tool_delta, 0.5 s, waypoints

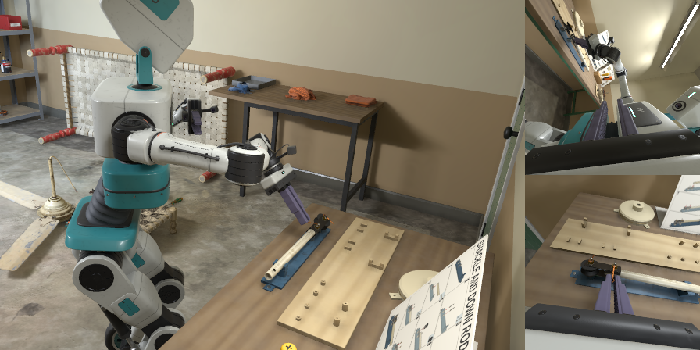R 164 631 1200, 58 76 -30, -45 -1 -89, 7. L -194 462 1507, 22 0 -97, -1 -100 0, 24. Base. Camera 701, 2 38 92, 100 -6 0

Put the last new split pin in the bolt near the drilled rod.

R508500507500500500493 L500500500 B500500500
